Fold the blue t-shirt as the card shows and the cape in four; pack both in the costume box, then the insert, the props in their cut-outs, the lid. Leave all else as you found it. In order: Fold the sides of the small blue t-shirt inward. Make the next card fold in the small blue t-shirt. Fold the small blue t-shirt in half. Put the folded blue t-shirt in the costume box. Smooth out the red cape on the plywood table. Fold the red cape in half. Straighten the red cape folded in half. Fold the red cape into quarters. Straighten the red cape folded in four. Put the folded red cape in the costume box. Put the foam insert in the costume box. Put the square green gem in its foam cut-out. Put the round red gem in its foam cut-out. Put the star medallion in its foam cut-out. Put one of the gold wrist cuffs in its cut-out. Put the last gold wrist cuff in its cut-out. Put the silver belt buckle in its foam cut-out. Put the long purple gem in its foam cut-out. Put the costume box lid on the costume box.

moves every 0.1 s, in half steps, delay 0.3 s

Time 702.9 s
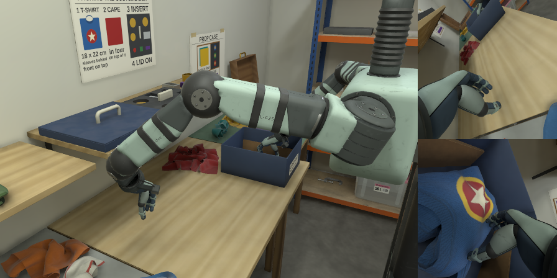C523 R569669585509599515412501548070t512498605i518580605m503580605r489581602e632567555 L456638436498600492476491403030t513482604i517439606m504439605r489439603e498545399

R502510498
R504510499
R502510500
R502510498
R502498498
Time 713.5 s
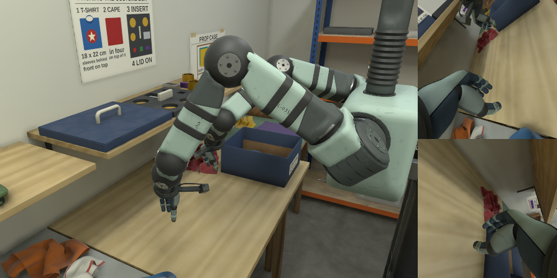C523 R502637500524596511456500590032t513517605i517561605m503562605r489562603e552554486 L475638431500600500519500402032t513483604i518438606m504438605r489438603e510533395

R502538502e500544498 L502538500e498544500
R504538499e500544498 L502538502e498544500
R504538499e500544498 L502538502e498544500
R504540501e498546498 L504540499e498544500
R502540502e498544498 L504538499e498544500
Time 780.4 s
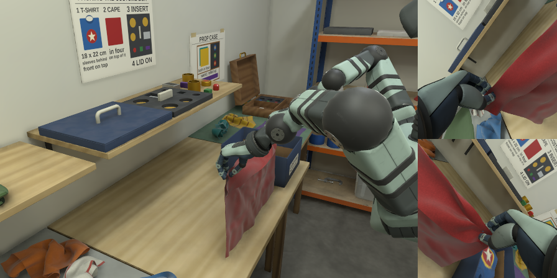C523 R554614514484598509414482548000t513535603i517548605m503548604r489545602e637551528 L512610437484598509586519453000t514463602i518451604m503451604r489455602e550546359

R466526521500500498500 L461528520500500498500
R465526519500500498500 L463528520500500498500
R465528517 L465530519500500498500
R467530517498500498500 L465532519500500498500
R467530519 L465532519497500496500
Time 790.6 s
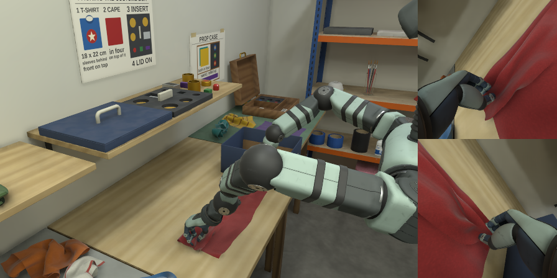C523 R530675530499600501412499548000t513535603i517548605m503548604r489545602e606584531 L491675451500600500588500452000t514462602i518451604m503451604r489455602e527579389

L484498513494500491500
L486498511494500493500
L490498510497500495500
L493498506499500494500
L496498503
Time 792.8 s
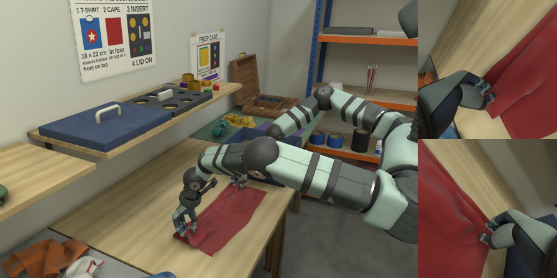C523 R530675530499600501412499548000t513535603i517548605m503548604r489545602e606584531 L486670455537590479579457457000t514463602i518451604m503451604r489455602e531584410

L507492496493500487500t499511503i500497501m500497501r500494500
L509494496496500493500t499513501i500492500m500494500r500493500
L509496494t500510500i500491500m500492500r500492500
L509496492i500494500r500494500
Lt501500500i500500501m501500500r500499500
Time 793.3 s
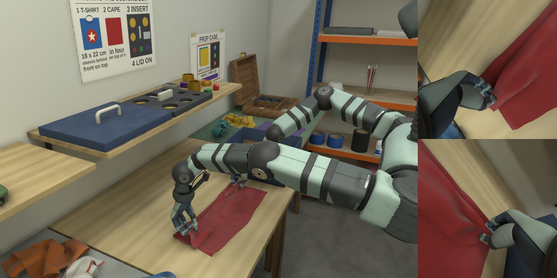C523 R530675530499600501412499548000t513535603i517548605m503548604r489545602e606584531 L488667455551581472571442461009t513471605i518450605m503449605r489450602e535590418

L505496493503500505500t500502500i500499500m500498500r500498500
L503492495507500513500t500505500i500495500m500495500r500495500
L500486498510500518500t500507500i500493499m500493500r500493500
L498482500510500520500i500495500e485476458
L496480501510500518500
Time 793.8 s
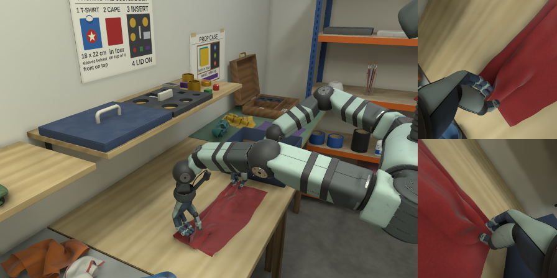C523 R530675530499600501412499548000t513535603i517548605m503548604r489545602e606584531 L489667454549583473573444460023t513478604i518443606m503443605r489443602e533585414

L496482501509500516500
L496486503509500513500
L498488502506500509500
L498490502504500507500
L500494500
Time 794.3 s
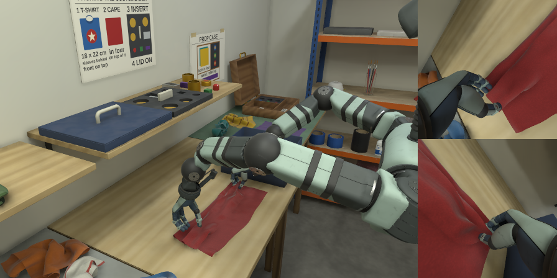C523 R530675530499600501412499548000t513535603i517548605m503548604r489545602e606584531 L487663455534592481581461456035t513484604i518437605m504437605r489437602e530579403

L502496498
hold
hold
hold
hold
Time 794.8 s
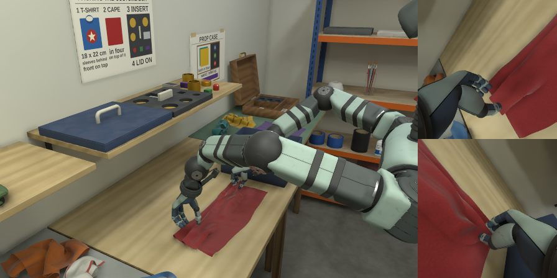C523 R530675530499600501412499548000t513535603i517548605m503548604r489545602e606584531 L486661455530594483582465455035t513484604i518437605m504437605r489437602e530577402

hold
R502500500
R502502500
hold
R502502498
hold
R502502500
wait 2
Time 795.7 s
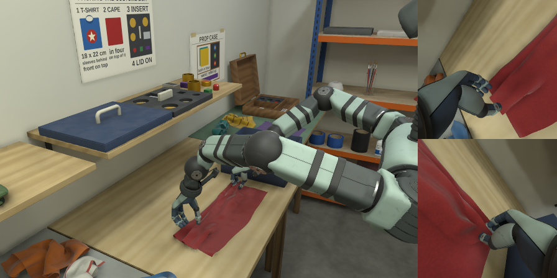C523 R530675530499600501412499548000t513535603i517548605m503548604r489545602e606585531 L486661455530594483582465455035t513484604i518437605m504437605r489437602e530577402

R504502497t501510496i500492497m501498499r501500500
Rt500501499i500498499m500502500r500505500
R505502497t500491501i500506500m500507501r500509500
R507502496t500487502i500508500m500508501r500507499
R509500496t500486502i500509501r500508500
R509500496500500502500t500488502i501507501
R507500496t499491501i500502500
R507502496t499493501
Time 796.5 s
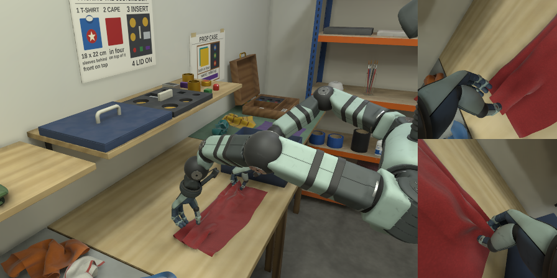C523 R530675529499600501412499548016t513527604i517555605m503555605r489553602e606584532 L486661455530594483582465455035t513484604i518437605m504437605r489437602e530577402

R509502496t500492500i500502500m500503500r500503500
R509502494t500488500i500506500m500506500r500506500
R509502496t500485499i500509500m500509500r500509500
R507502496t500486499m500508500r500508500
R507502496
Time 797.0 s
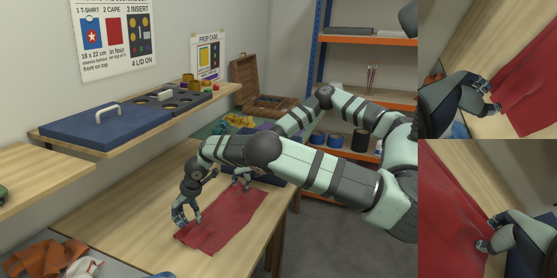C523 R532675528498600501412498548030t512517604i518559605m503559605r489559602e607584532 L486661455530594483582465455035t513484604i518437605m504437605r489437602e530577402

R509500494m500502500
R509500496t500504501i500497500m500498500r500498500
R507500496t501514500i500493499m500496499r500494500
R507502496t501512501i500495500m500497500r500496500
R505502497t500503500i500504500m500504500r500504500
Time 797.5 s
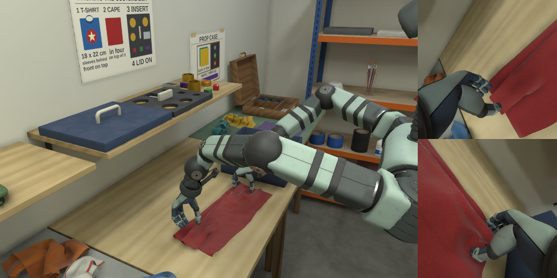C523 R533675528498600501412498548049t512505603i517566605m503566605r489567602e608584533 L486661455530594483582465455035t513484604i518437605m504437605r489437602e530577402

R505502497t500491501i500514501m500512501r500512500
R505502497t500488500i500515500m500513500r500513500
R507502496t500487500r500510500
R509502494t500489499
R509502494t500491499
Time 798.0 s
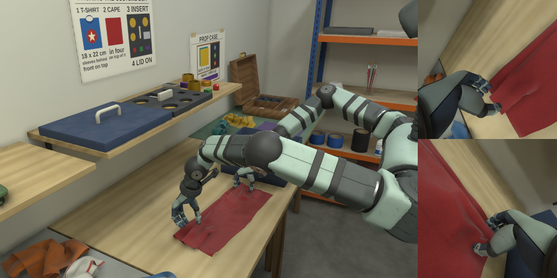C523 R534675527498600501412498548047t513511605i518570606m503571605r489571603e608584533 L486661455530594483582465455035t513484604i518437605m504437605r489437602e530577402

R507502496
R507500496t500493499i500503500m500503500r500503500
R507500496t500491499i500506500m500506500r500506500
R507500496t500489498i500509500m500509500r500509499
R507500494t500490497i500506500m500508500r500508499
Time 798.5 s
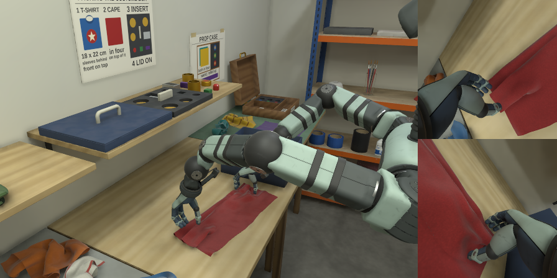C523 R536675526498600501412498548067t513498604i518577605m503577605r489578603e609583533 L486661455530594483582465455035t513484604i518437605m504437605r489437602e530577402

R507500494i500504499
R505498495
R505498497t500504502
R505500497t500506503i500501500
R505502497
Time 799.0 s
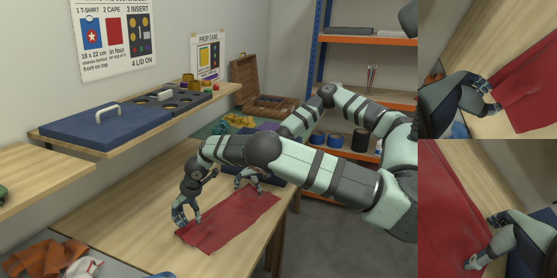C523 R538676525498600501412498548081t513485601i518586605m503588605r489588602e610583534 L486661455530594483582465455035t513484604i518437605m504437605r489437602e530577402

R505502497t500505501
R505504497t500505501
R504504497t500505501
Rt501505502
hold
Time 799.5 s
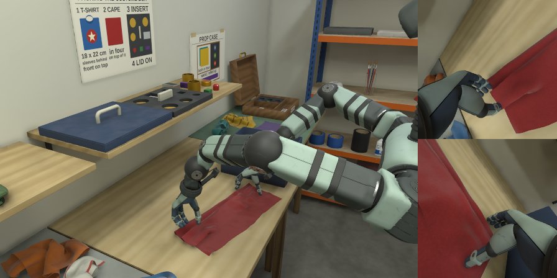C523 R539676525498600501412498548081t512489603i518588605m503588605r489588602e610583534 L486661455530594483582465455035t513484604i518437605m504437605r489437602e530577402

Rt501505502
R502502500t500508502i500494501m500496500r500495500 L502500500500500502500
R502500500t500506501i500493500m500494500r500494500 L500500500502502502500
R502494500i500494500r500494500 L498498500503502504500
R502486498500502500500t500505500m500496500 L498498502503504504500
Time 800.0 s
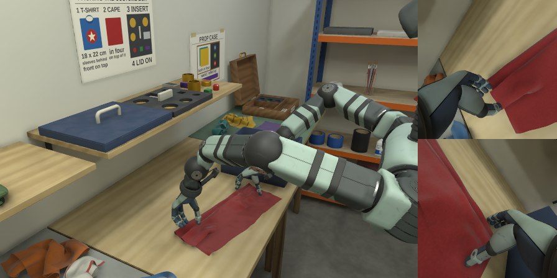C523 R539676525499600501412498548081t512490604i518586605m503587605r489587602e610583534 L486661455530594483583466455035t513484604i518437605m504437605r489437602e530577402

R500478498500504500500t500505501i500498500r500496500 L499498504503506505500
R498472498500504500500t500502500i500501500r500499500 L495498505506506507500
R498470498500506498500t500503500i500496500m500497500r500496500 L493498507508506509500m500501500
R494472499499508496500t500505500i500494500m500495500r500494500 L492500510508508511500
R488474500499510496500m500495500 L492502510506510511500
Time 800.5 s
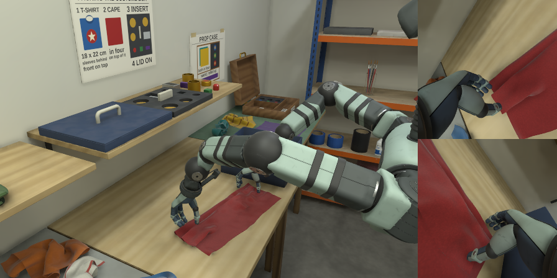C523 R538672525499600500414499550070t512498605i518580605m503581605r489580602e611580533 L485661457525596485582471451035t513484604i518437605m504437605r489437602e530577400

R484476501500510498500t500505500i500494500m500495500r500494500 L490502510506510511500t500499500
R482480502498510498500t500507500i500493500m500493500r500493500 L490502510508510511500
R482486500498510498500t500509500m500491500r500491500 L492502512508510511500
R484490499500508498500t500510500i500494500m500489500r500495500 L492504512506508511500
R485496499500508498500t500504500i500495500m500495500r500495500 L492506512506508509500
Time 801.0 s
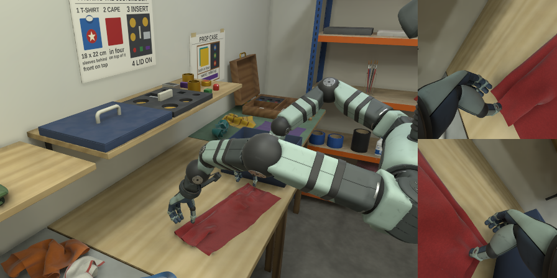C523 R535665525501600499418502558055t512505605i517571605m503573605r489572602e607576530 L481662460514598490580483442034t513484604i518437605m504438605r489437602e529578398

R485500499500508498500t500503500i500495500m500496500 L494508511506508507500
R485504499498508498500t500503500m500498500r500497500 L496508509505506505500
R487506498498508498500t500502500i500499500m500499500 L498508509505504505500
R489506498500506500500t501508499i500496500m500497500 L498508509505504505500
R494504499t500502500i500499500m500499500 L499508506503504504500
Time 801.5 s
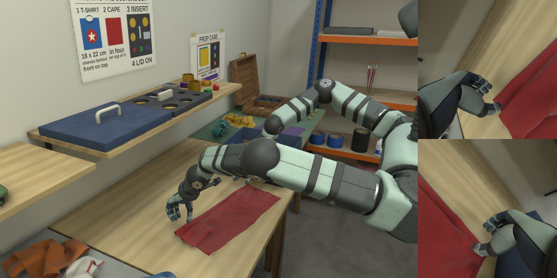C523 R530665525503600497423504564037t512513605i517563605m503564605r489564602e602577526 L479664464506600494576492435034t513484604i518437605m504438605r489437602e528580398

R498504498500502500500t500506499i500497500m500498500 L500504502
R500502498t500498500i500502500m500501500 L502500502
Rt500498500
hold
hold
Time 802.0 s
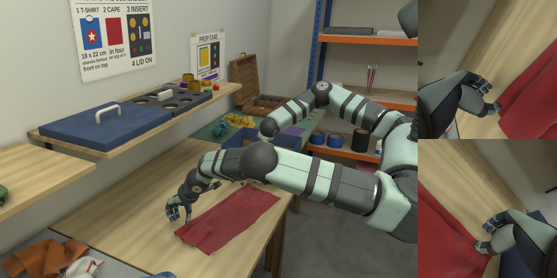C523 R528666525503600497425505566029t513519604i517561605m503561605r489563602e600578524 L478666466504600496575495434034t513484604i518437605m504438605r489437602e528582398

hold
R503500504t500502500i500497500m500498500r500497500 L502498500502500502500t500499500i500501500m500501500r500501500
R504500507t500505500i500498500m500499500 L502500502
R502502512t500501500i500499500r500499500 L501502504
R503504516t500502500i500499500m500499500r500499500 L501504506
R504506520t500499500 L499506506
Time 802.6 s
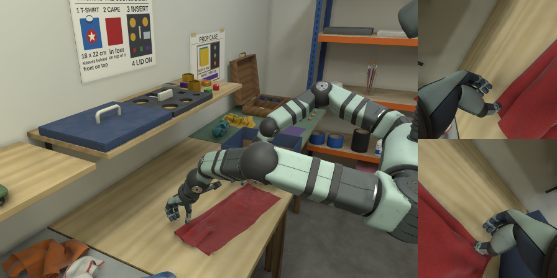C523 R528666526503600497425505566032t513517604i517561605m503562605r489562602e600579524 L478666466503600497575496434033t513483604i518438605m504438605r489437602e528582398

R506508521502502502500t500501500 L499508506t500499500i500501500m500501500r500501500
R506510517t500502500 L501510506502502502500t500497500i500503500
R504512511t500507499i500497500m500498500 L503512505t500499500i500501500r500501500
R506516507t500501500i500499500m500499500 L502516502502500502500
R507520503502500502500t500498500m500499500 L504518501
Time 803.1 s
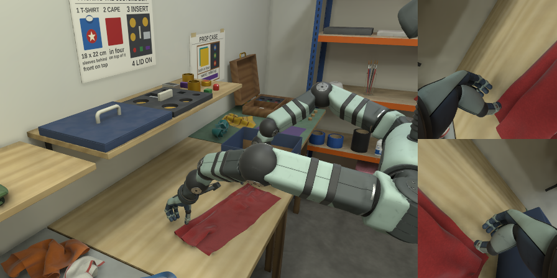C523 R529669531503600498426504567028t513520604i517560605m503561605r489560602e601580526 L477668468503600498574497433031t513482604i518439605m504439605r489438602e528584400

R506516499 L504516499501500504500
R507510496503500504500 L504512499503500504500
R511504492e506512507 L507508494503500504500
R514502487503500504500e506510507 L509504492503500504500
R516500487e503504504 L511500492
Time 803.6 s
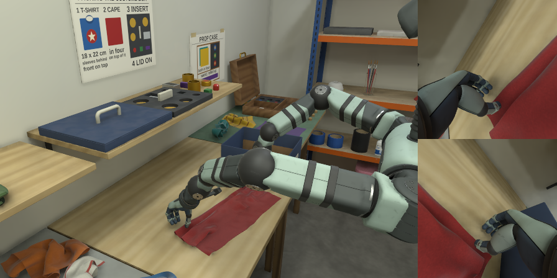C523 R530673532501600499426502567027t513520604i517559605m504559605r489560602e601583527 L477673469501600500574499433030t513482604i518439605m504440605r489439602e527587400

R516500487502500502500e502500502 L511500492502500502500
R514498489502500502500e500500500 L509500492502500502500
R511498492e500496498 L505500495
R509500494500500502500 L504500497500500502500
R505500495 L504500497
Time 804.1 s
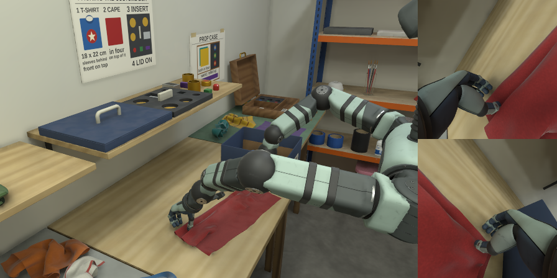C523 R533674529499600501426498567027t513520604i517559605m504559605r489560602e603583529 L479674467499600502574502433030t513482604i518439605m504440605r489439602e527587397

L504498497
hold
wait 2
R502494500
R504490497
R505490495498498498500
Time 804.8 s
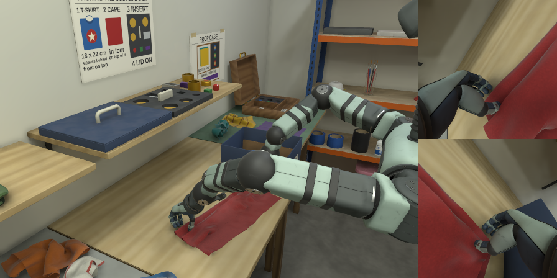C523 R534674528498600502426498567027t513520604i517559605m504559605r489560602e603583529 L480674467498600502574503433030t513482604i518439605m504440605r489439602e526586397

R509492494
R514494491498500498500
R518498486497500496500
R512502489
R505506495
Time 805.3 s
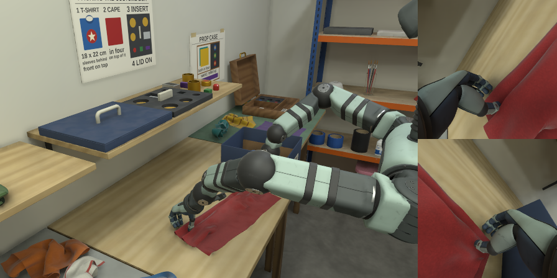C523 R535672527499600500425499566027t513520604i517559605m504559605r489560602e604581529 L480674467498600502574503433030t513482604i518439605m504440605r489439602e526586397

R504510497
R502508498
R502504498
hold
hold
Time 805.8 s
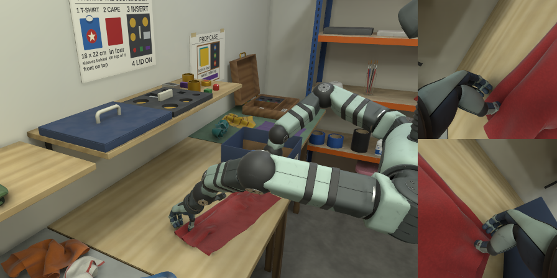C523 R537674526501600499425501566027t513520604i517559605m504559605r489560602e604582529 L480674467498600502574503433030t513482604i518439605m504440605r489439602e526586397

R502500500
hold
R502502500
R502504500
R502506500
R502504500
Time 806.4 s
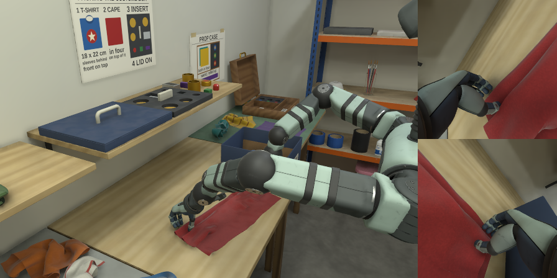C523 R537674526501600499425501566027t513520604i517559605m504559605r489560602e604582529 L480674467498600502574503433030t513482604i518439605m504440605r489439602e526586397

R502506500
hold
hold
R502504498t500501501
Rm500501501
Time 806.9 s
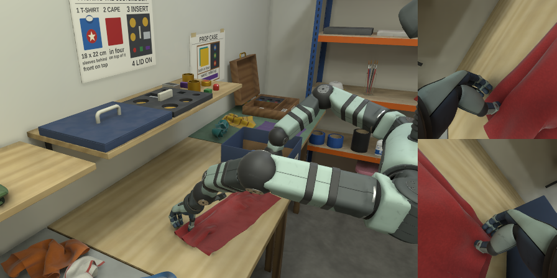C523 R537675526500600499425501566027t513519604i517559605m504559605r489560602e604582529 L480674467498600502574503433030t513482604i518439605m504440605r489439602e526586397

Ri501501501
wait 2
R504506499
Ri499500499
R504504499500500498500t501501499
R502504500497500496500
R502504500497500496500
R504504499497500496500t501498500i500502501m499503501r500501500
R504504497497500496500t500494500i501506500m499507500r500505500
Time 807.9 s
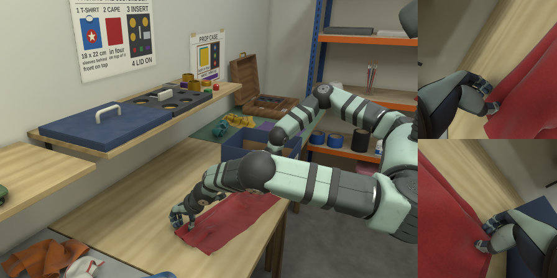C523 R537675526501600499425502566027t512520605i517559605m504559605r489560602e603582529 L480674467498600502574503433030t513482604i518439605m504440605r489439602e526586397

R504504497497500496500i501507500m499509500
Ri501508500m500509500
R505504497i501507501m500507501
R507504496
R507506496500500500500t500497500i501506500m500505501r500502500
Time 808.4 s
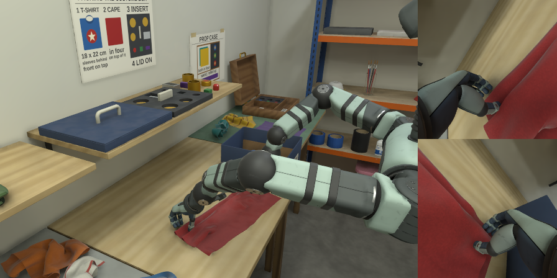C523 R537675525504600497425505566034t513516604i517562605m503562604r489564602e603582529 L480674467498600502574503433030t513482604i518439605m504440605r489439602e526586397

R507506496t500494500i500509500m500508501r500505500
R507504494t500493501i500511500m500510501r500507500
R507504496t500495500i500510500m500509501
R507506496500500500500m500507501
R507504496i500498500
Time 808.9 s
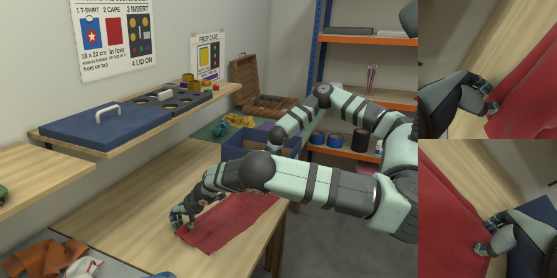C523 R538675525503600497425504566047t513511604i518570605m503570605r489568602e604582529 L480674467498600502574503433030t513482604i518439605m504440605r489439602e526586397

R507504496i500494500
R507506496500500500500
R507506496m499502500
Rm499501501
Ri500499500m499499501
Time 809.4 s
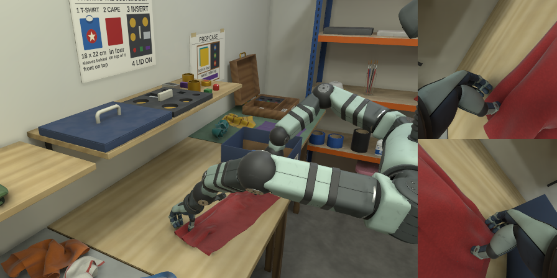C523 R539675524502600498425503567055t513507604i518574605m504575605r489572602e604582529 L480674467498600502574503433030t513482604i518439605m504440605r489439602e526586397

Rm500498501
Rm500498501
Rm500497501
Rm500496501
R505508497500502498500
Rm500496500
R505510497500500498500m500495500
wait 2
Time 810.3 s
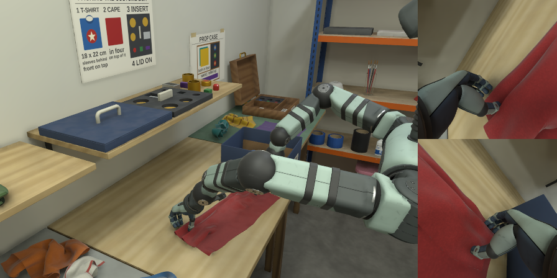C523 R539675524501600499426501567053t513507604i518572605m503575606r489572602e603582529 L480674467498600502574503433030t513482604i518439605m504440605r489439602e526586397

R507508496498500500500m500496500
Rm500496501
R505508497500500498500
R505508497
hold
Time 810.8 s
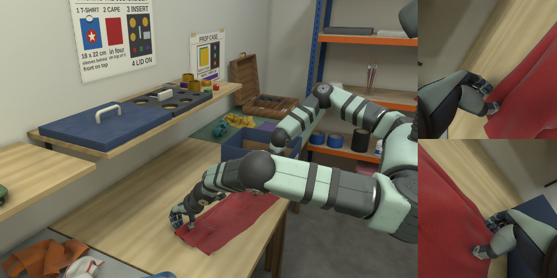C523 R539675524500600500426500567052t513507604i518571605m503572605r489572602e604582529 L480674467498600502574503433030t513482604i518439605m504440605r489439602e526586397

hold
Rt500497500i500502500m500500501r500502500
R507508496
R509510494t500496500i500503500m499501501r500502500
R509510494498498498500t500495500i500505500m499505501r500505500
R511508494t500492500i500508500m500509501r500508500
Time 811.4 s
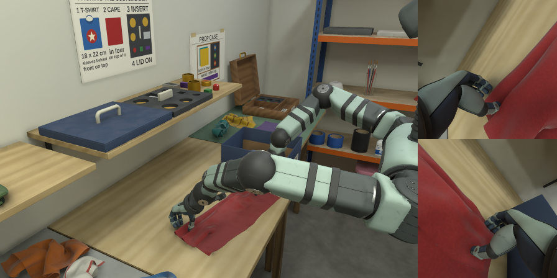C523 R539675524500600501426499567053t512506604i518572605m503571605r489573602e603582529 L480674467498600502574503433030t513482604i518439605m504440605r489439602e526586397

Rt500492500m500510501
R507510496m500510500
R507510496t500498500m500509500
R509508494m500508500
R509508496t500501500
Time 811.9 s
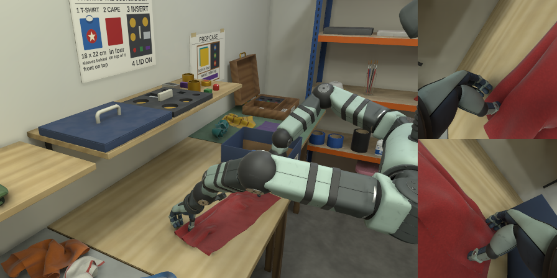C523 R540675523499600501425499566071t512496604i518581605m503579605r489582602e604582529 L480674467498600502574503433030t513482604i518439605m504440605r489439602e526586397

R507508496t501497500i500503500m501508500r500503500
R507508496t501493499i500504500m501512500r500505500
R507508494t501490498i500505500m501513500
R507508494t500492497i500505499m500511499r500505500
R507508496t500495498r500504500
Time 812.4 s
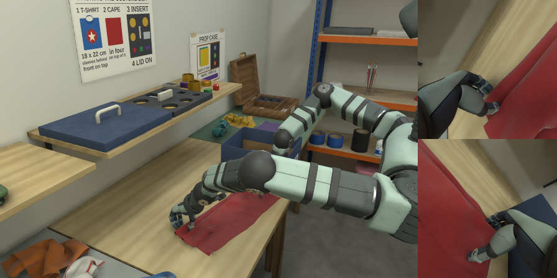C523 R541675522500600501425499567079t513494604i518584605m503588605r489584602e604582529 L480674467498600502574503433030t513482604i518439605m504440605r489439602e526587397

R509506496m500501500
R509506496t500500501m500499500
R507508496t500502501i500501500m499497501
Rt500503501m499494501
Rt500503501m499493502
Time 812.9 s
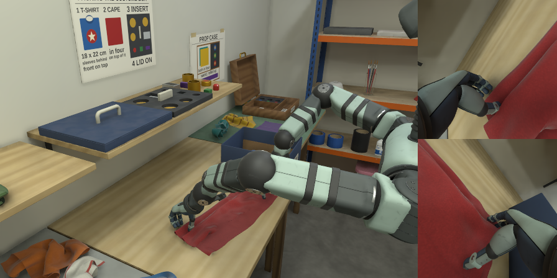C523 R542676521500600501425499566081t513486602i518589604m504598604r489590602e604582529 L480674467498600502574503433030t513482604i518439605m504440605r489439602e526586397

Rt500503501m499491502
R505508497m499490502
Rt500503501i499499500m500489502
Rt500503501m500489502
Rt500504501m500489502
Rm500489503
hold
Ri501500500m500490503
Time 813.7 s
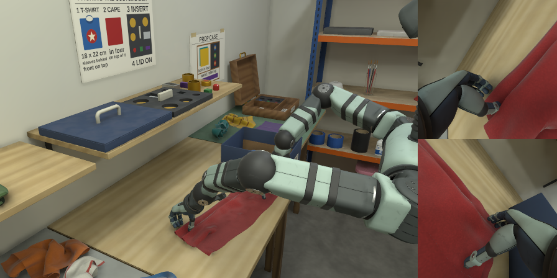C523 R543676521499600501425499566081t513489603i517589604m503592604r489590602e604582529 L480674467498600502574503433030t513482604i518439605m504440605r489439602e526586397

hold
Rm501490502
Rt500502500
Rm501490502
hold
Rt500502501
Rt500502501m500490502
Rt500503501
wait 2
Rt500502500
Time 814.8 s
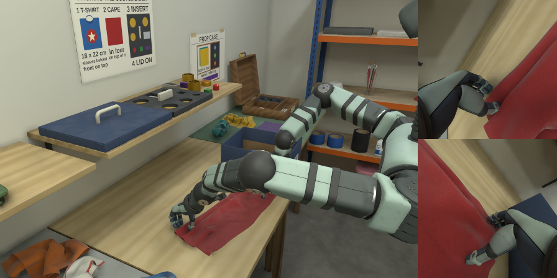C523 R542675521499600501425498567081t513493604i518589604m503589605r489590602e604581529 L480674467498600502574503433030t513482604i518439605m504440605r489439602e526586397

hold
hold
Rt500501500
Rm501492502
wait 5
Rm500492501
hold
hold
Rm500493501
R507510496
hold
Rm500494502
Rt501500500
hold
hold
hold
Rm500494501
hold
Rm500495501
hold
hold
hold
hold
Rm501496501
hold
Rm500496502
Rm500496502
Rt499500500
hold
hold
Rm500496501
